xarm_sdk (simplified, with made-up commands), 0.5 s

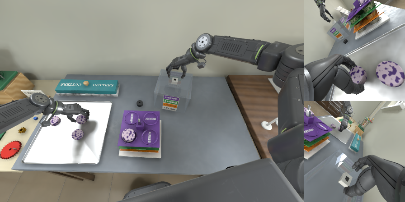R 589 -259 189, 0 0 -100, 46 89 0, 53, tips 13 7 105, 20 72 106, 6 72 105, -8 34 55, -18 33 50. L 546 260 39, 0 0 -100, -18 98 0, 46, tips 13 -11 105, 20 -69 105, 5 -69 105, -8 -34 52, -18 -33 46. Base. Camera 127 -18 655, 58 -14 -80, -24 -97 0
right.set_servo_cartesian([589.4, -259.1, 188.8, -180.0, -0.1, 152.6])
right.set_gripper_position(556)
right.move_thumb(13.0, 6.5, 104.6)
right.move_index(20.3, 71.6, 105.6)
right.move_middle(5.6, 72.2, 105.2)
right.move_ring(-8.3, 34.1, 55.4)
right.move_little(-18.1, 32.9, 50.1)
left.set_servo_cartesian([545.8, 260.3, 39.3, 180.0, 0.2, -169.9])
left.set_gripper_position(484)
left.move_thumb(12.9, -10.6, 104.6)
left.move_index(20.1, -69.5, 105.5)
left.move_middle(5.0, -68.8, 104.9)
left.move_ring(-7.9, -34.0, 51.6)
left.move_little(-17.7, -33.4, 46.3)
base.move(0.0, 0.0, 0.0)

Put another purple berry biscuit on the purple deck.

right.set_servo_cartesian([589.0, -259.0, 189.0, -180.0, 0.0, 152.6])
right.set_gripper_position(561)
right.move_thumb(13.2, 6.3, 104.4)
right.move_index(20.3, 71.8, 105.6)
right.move_middle(5.5, 71.8, 105.3)
right.move_ring(-8.3, 34.2, 55.3)
right.move_little(-17.9, 32.9, 50.3)
left.set_servo_cartesian([504.2, 152.3, 115.8, 180.2, 0.3, -174.5])
left.set_gripper_position(317)
left.move_thumb(12.8, -15.6, 104.6)
left.move_index(20.1, -68.8, 105.5)
left.move_middle(5.0, -66.2, 104.5)
left.move_ring(-8.9, -35.0, 50.6)
left.move_little(-17.5, -33.4, 46.2)
